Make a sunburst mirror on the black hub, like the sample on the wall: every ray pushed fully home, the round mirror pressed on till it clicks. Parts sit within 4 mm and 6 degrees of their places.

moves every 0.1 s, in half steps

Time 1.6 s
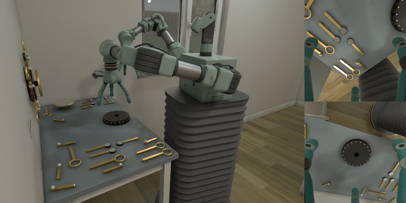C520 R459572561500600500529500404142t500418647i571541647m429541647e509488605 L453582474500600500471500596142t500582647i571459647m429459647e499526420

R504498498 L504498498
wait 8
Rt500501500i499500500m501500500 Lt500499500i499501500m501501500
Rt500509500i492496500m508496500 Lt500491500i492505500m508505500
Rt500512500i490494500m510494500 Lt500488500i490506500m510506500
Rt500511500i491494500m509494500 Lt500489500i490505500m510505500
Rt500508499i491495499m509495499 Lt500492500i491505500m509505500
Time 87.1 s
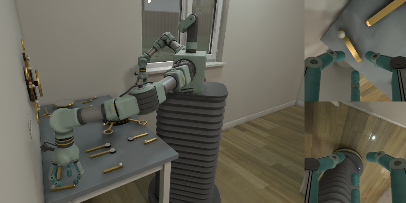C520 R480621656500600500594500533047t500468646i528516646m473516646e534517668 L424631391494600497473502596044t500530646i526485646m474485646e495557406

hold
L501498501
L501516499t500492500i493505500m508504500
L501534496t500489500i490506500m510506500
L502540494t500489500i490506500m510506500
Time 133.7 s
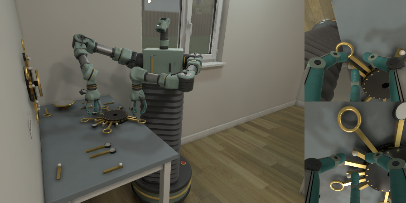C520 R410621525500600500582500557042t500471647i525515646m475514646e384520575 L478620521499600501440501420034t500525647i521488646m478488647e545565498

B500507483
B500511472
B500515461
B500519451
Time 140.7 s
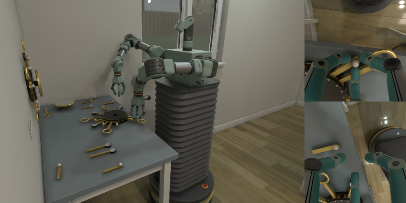C520 R434621616500600500596500472042t500471647i525515646m475514646e457520668 L476635537494600503592507460024t500520646i517490646m483490647e505543478

hold
Li501500500
hold
Lt500496500i496503500m504503500
L501496501497498500500i496502500
Lt500496500i496502500m505503500
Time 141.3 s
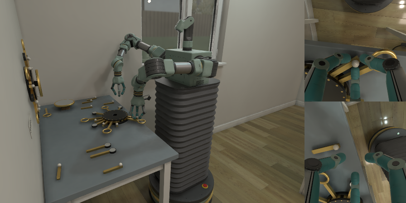C520 R434621616500600500596500472042t500471647i525515646m475514646e457520668 L476634537494600503592507461020t500517646i515491647m484491647e505543478

Lt500496500i496502500m505503500
Lt500496500i496502500m505503500
Lt500496500i496503500m505503500
Lt500499500i499501499m502501499
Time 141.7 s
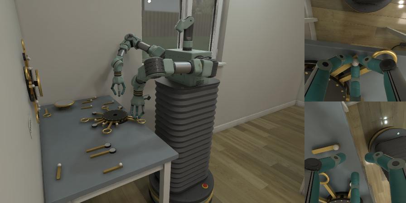C520 R434621616500600500596500472042t500471647i525515646m475514646e457520668 L476634537494600502592506461012t500514647i512493647m488493648e505543479

Lt500494497i492505495m509505495
L504498498t500489494i485508491m515509490
L507496498t500485492i481511488m520511487
L513494498500498497500m519511487
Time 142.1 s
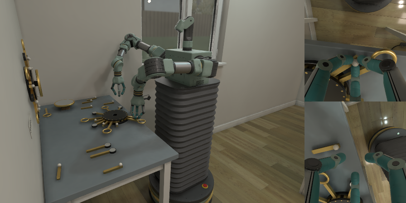C520 R434621616500600500596500472042t500471647i525515646m475514646e457520668 L476634537494600502592506461009t500513646i511494646m489494647e505543479

L518494500498492496500
L522494506498480493500t500487493
L522494520498464493500
L523494525498456493500
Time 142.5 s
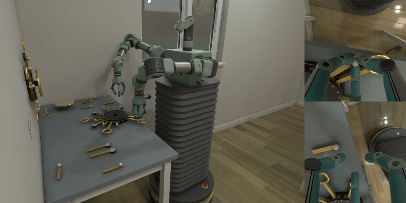C520 R434621616500600500596500472042t500471647i525515646m475514646e457520668 L479634538497600500595503470009t500513646i511494646m490494646e504543480

L521494524500460494500
L518494516498472496500
hold
hold
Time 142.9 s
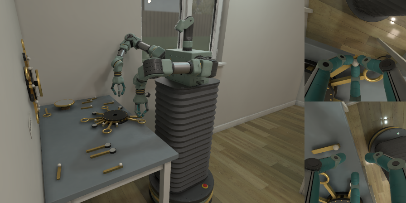C520 R434621616500600500596500472042t500471647i525515646m475514646e457520668 L482633541500600499599500488009t500513646i511494646m490494646e503544482

hold
hold
L500496500503502500500
L499494499503504500500
L496494499
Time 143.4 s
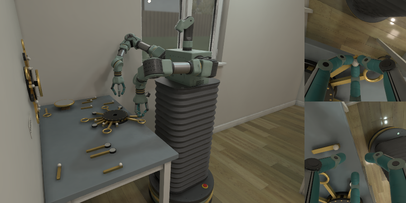C520 R434621616500600500596500472042t500471647i525515646m475514646e457520668 L482633541500600500599500488009t500513646i511494646m490494646e503544482

L493498499
L490502499
L489504501
L492506501
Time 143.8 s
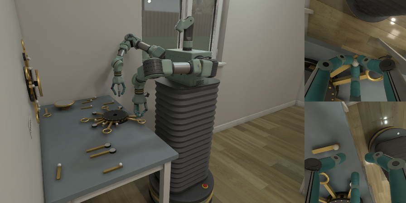C520 R434621616500600500596500472042t500471647i525515646m475514646e457520668 L480633541500600500599500487009t500513646i511494646m490494646e503544482

L493504499
L493502499
L489498498
L483496501
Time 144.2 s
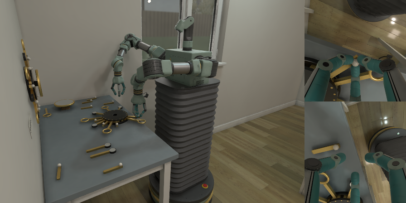C520 R434621616500600500596500472042t500471647i525515646m475514646e457520668 L478634541500600500599500487009t500513646i511494646m490494646e503545483

L477494501m518510489
L475496502
L476496500
L480498501
